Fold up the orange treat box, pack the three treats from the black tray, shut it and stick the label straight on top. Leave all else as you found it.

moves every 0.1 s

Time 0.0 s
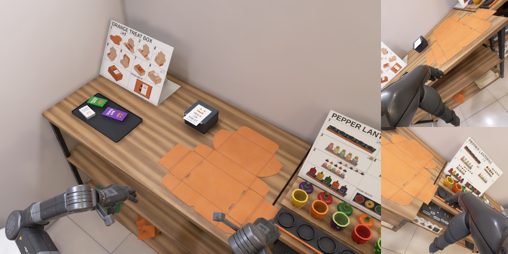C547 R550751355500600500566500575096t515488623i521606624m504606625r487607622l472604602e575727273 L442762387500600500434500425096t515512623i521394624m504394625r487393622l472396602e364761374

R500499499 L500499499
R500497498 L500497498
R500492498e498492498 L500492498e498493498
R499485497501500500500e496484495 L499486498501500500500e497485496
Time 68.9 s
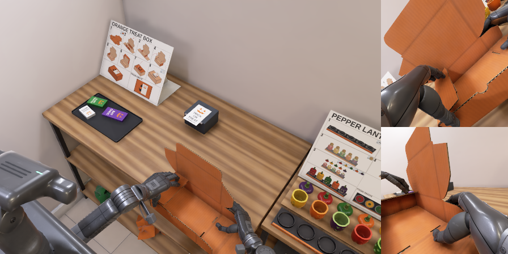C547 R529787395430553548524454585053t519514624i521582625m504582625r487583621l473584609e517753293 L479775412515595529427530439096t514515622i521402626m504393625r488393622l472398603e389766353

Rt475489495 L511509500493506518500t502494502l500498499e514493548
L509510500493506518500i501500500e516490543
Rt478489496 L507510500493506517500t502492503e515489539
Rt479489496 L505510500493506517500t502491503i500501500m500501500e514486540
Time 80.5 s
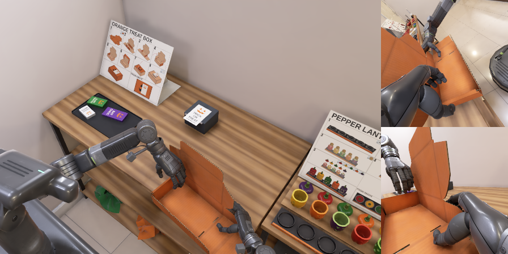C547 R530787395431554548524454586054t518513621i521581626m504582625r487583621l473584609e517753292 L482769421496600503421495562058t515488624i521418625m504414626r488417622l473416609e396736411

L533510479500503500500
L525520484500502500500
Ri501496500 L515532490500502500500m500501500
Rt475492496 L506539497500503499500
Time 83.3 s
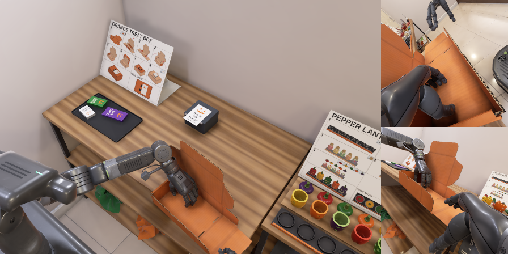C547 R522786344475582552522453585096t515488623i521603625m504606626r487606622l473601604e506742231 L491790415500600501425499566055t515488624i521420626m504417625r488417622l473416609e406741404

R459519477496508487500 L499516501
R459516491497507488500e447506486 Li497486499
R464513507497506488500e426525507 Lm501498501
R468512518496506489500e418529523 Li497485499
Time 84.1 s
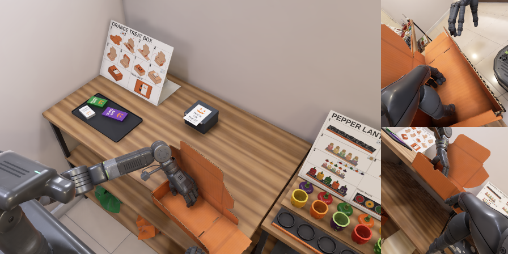C547 R500795353512588546523452585096t515488623i521603625m504606626r487606622l473601604e456754241 L492790415501600501425500566059t515488624i519413625m505416625r488417622l473416609e406741403

R540500507498498500500e548509500
R541499513496495501500e555510507 Lt500497500i502499500m499500501
R533497524493493501500r500501500e552512520 Lt500491500i502504500m499501500
R523496531491491502500r500501500e544512530 Lt500487499i502507500m499502500
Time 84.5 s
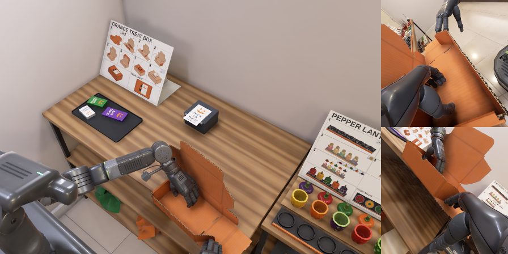C547 R514795359508591540516459590096t515488623i521602625m504606626r488607622l473601604e477758245 L492790415500600501425499566053t515485624i520415625m505419625r488417622l473416609e406741403

R509494535490490502500 Lt500503501i502503501m499499501
R496493535490490501500i500504498 Lt500505500i502504501m499499501
R484493532489490501500i500505498 Lt499509500m499498501
R477493528488491501500i501506498 Lt499509500m499497501
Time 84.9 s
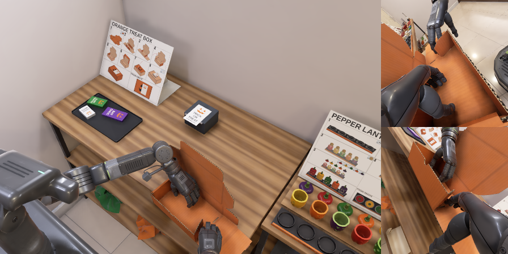C547 R512792372501597526503474596096t515488623i520602625m504606626r488607622l473601604e489763262 L493790415500600501424499565055t515488624i521417625m504420625r488417622l473416609e407741403

R471493519488492500500i501507498 Lt500503500i501503501
R469494508490493500500i501506498 Lt500499500m499497501
R479496502494495500500 Li501504501m499497501
Lm499497501
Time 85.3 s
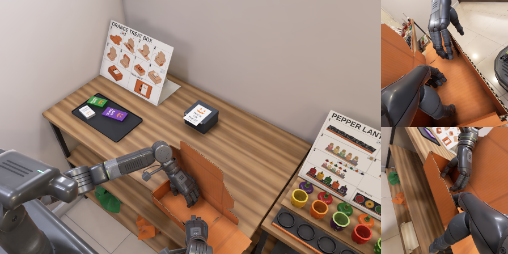C547 R501790375500599514495486599096t515488623i521609623m504606626r488607622l472601604e489764271 L493790415501600501424500565057t515489624i521416625m504419625r488417622l473416609e406741403

Li501505501
Ri501499500 Lm499497501
Li501506501
Ri500499501
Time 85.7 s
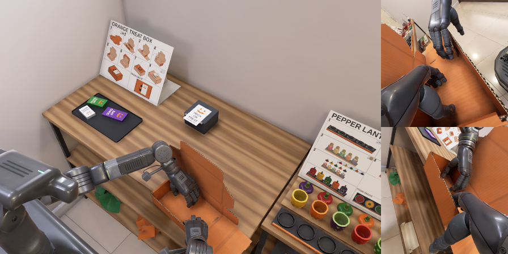C547 R501790375499599514495485599096t515488623i522608623m504606626r488607622l472601604e489764271 L493790415501600501424500565056t515489624i521417626m503418625r488417622l473416609e406741403

Ri500499501 Lm500497501
Li501506500
Ri500498501 Li501507500
Ri500498501
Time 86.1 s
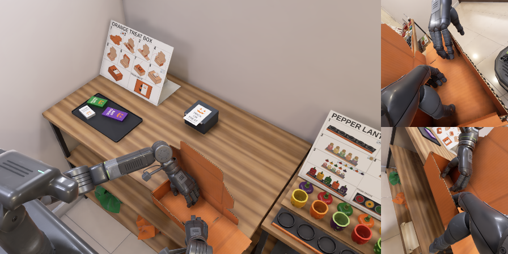C547 R501790375499599514495486599096t515488623i521606624m504606626r488607622l472601604e489764271 L493790415501600501424500565056t515489624i521417625m504419625r488417622l473416609e406741403

hold
R502501501 Li501507500
R514501501i500499500 Li501508500m500496501
R527500500
R523499500 Lm501496501
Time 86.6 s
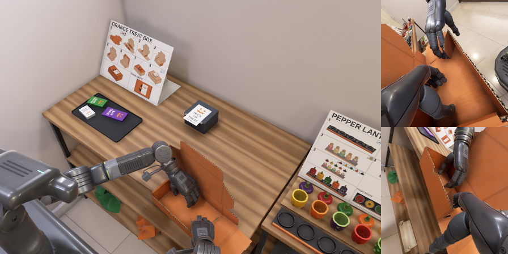C547 R508790375500599514495486599096t515488623i521605624m504606626r488607622l472601604e493763271 L493790415501600501424500565056t515489624i521417625m504419625r488417622l473416609e406741403

R511500501
Ri500501500 Li501508500
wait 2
Li500509500
R500500502 Lm500495501
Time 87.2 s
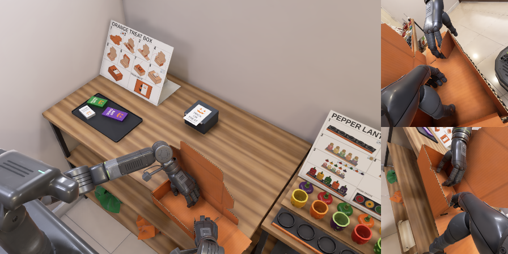C547 R509790375499599515495485599096t515488623i521606624m504606626r488607622l472601604e495763271 L493790415501600501424500565056t515489624i522417625m504419625r488417622l473416609e406741403

R499501503
hold
hold
R501500501
Li500510500
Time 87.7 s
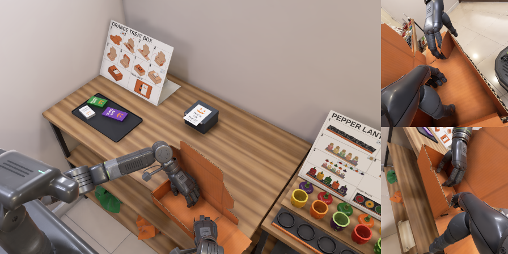C547 R509791375499599515495485599096t515488623i521606624m504606626r488607622l472601604e494763272 L493790415501600501424500565056t515489624i521417625m504418625r488417622l473416609e406741403

R506500496
R517500487e507497488
R524500478e511495480
R523500471e511493473
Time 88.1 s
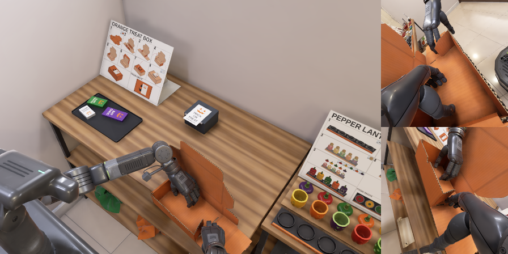C547 R516791368499599515495485599096t515488623i521606624m504606626r488607622l472601604e497762267 L493790415501600501424500565056t515489624i521418625m504418625r488417622l473416609e406741403

R525496471499498500500 Li500511500
R534489477498495500500 Lm499495501
R543484491497493500500
R548488508496492499500 Li500510500
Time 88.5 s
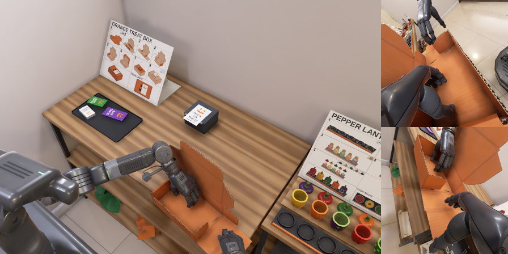C547 R532786360499599512487488598096t515488623i521606624m504606626r488607622l472601604e509756260 L493790415501600501424500565056t515489624i521418625m504417625r488417622l473416609e406742403

R549493520496492499500 Lm500496501
R549495525496492499500e533486540
R543497529497492499500
R536500536497492499500
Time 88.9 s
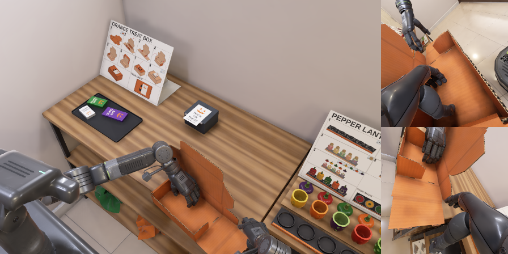C547 R551785371499600507475493597096t515488623i521606624m504606626r488607622l472601604e524750276 L493790415501600501424500565056t515489624i521418625m504417625r488417622l473416609e406741403

R520505541497492499500 Lm500497502
R497509543496491499500
R480510527497493499500
R476505498 Lm500497501
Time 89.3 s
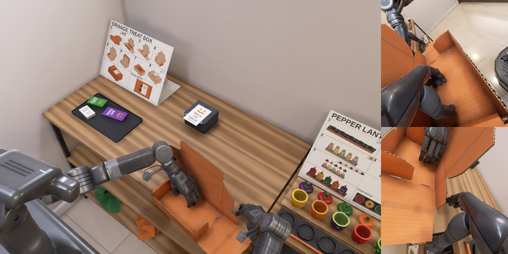C547 R550788384499600502464498593096t515488623i521606624m504606626r488607622l472601604e527746295 L493790415501600501424500566056t515489624i521419626m504417625r488417622l473416609e406741403

R475502477 Li500509500
R471500474500500500500
R466500482499500500500 Lm500498501
R462500492
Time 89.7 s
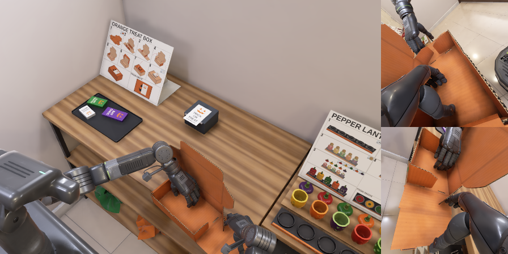C547 R537788374500600502465498593096t515488623i520606624m504606626r488607622l472601604e523751282 L493790415501600501424500565056t515489624i521419626m504418625r488417622l473416609e406741403

R460499502 Li500508500
R461499510499499500500
R463500516e484509512 Lm500498501
R464500519
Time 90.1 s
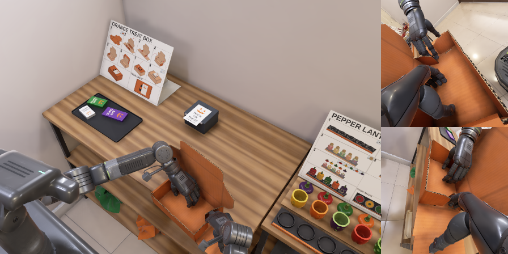C547 R521788379500600501464499593096t515488623i521606624m504605626r488607622l472601604e516755283 L493790415501600501424500565056t515489624i521419626m504417625r488417622l473416609e406741403

R470500523m500502499 Lm500499501
R481500530
R493499529l500502499 Li500508499
R499499517500500500500m500499500
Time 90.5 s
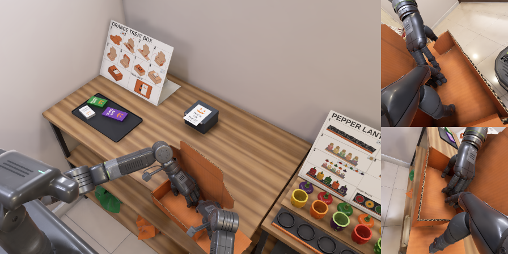C547 R514788389500600500464500593096t515488623i521606624m504607625r488607622l473601604e513755293 L493790415501600501424500565056t515489624i521419625m504417625r488417622l473416609e407741403

Rm500499500l499504498 Li501507499
Rl499504498
Rl499504498
Lt500499500
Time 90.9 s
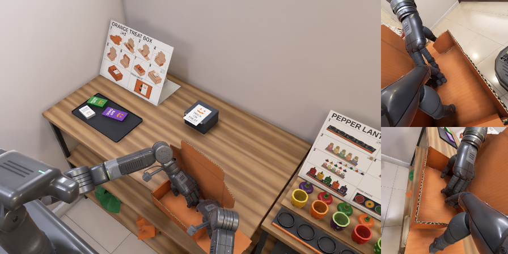C547 R514788389500600501464500593096t515488623i521606624m504606625r488607622l472605602e513755294 L493790415501600501424500565056t515489624i521419625m504417625r488417622l473416609e406741403

Li500507500m500500501
hold
Li500507501m500500502
Rl499500500
hold
Rl499499501
R502500494
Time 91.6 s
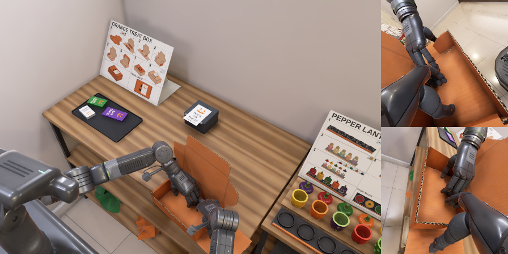C547 R514788389500600501464499593096t515488623i521606624m504606625r488607622l472606601e513755294 L493790415501600501424500565055t515488624i521419626m504417626r488417622l473416609e406741403

R506501479 Li500506500
R515501469
R527500471 Lm500501501
R537500478l501500500
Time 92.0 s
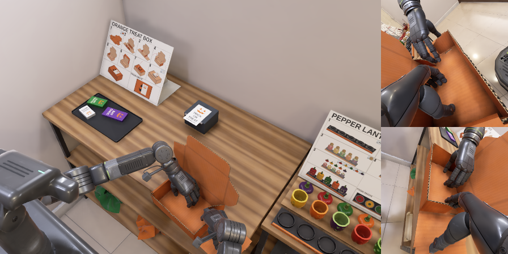C547 R520788378500600501464499593096t515488623i521606624m504606625r488607622l471605602e516755283 L493790415501600501424500565055t515488624i521419626m504417626r488417622l473416609e406741403

R542501487
R538496490 Li501505499
R525485488 Lm500501500
R513482487e507496491
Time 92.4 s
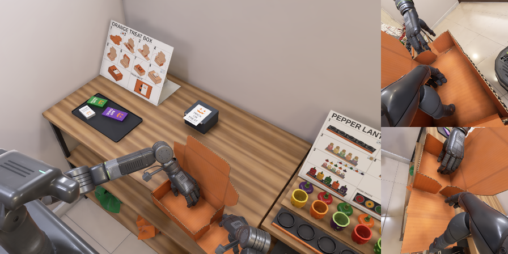C547 R535785372500600501464499593096t515488623i521606624m504606625r488607622l472605602e523751279 L493790415501600501424500565055t515488624i521419625m504418625r488417622l473416609e406741403

R504489493
hold
hold
R500500502 Li500504501
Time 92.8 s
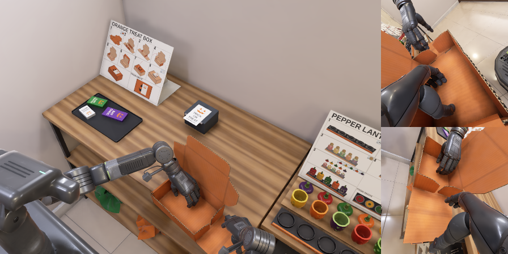C547 R536782370500600501464499593096t515488623i521606624m504606625r488607622l472605602e523751278 L493790415501600501424499565055t515488624i521419625m504418625r488417622l473416609e406741403

R501494497503501501500t500505501i500495501m500494500r500495500l500496502
R504483487509502503500t500510501i500490501m500489500r500489500l500492504
R505483474514503504500t500512501i500488501m500487500r500489500l500492504 Lm500502501
R502496463516503504500t500513500i500488500m500487500r500489500
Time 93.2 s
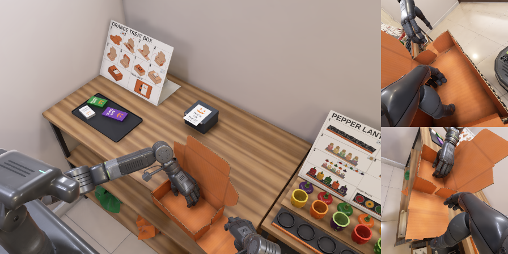C547 R538777365497599513467487593084t515497624i521596625m504596625r488597622l472598606e521751269 L493790415501600501424500565055t515488624i521418625m504417625r488417622l473416609e406741403

R497510458516503505500t500512500i500488500m500487500r500489500l500495503
R496516457516503505500t500512500i500489500m500488500r500489500l500491503e461504449 Lm500502501
R496520458516504504500t500513500i500488500m500488500r500489500e456504457
R494526461516504504500t500512500i500488500m500488500r500488500l500490501e453505468 Li501504501
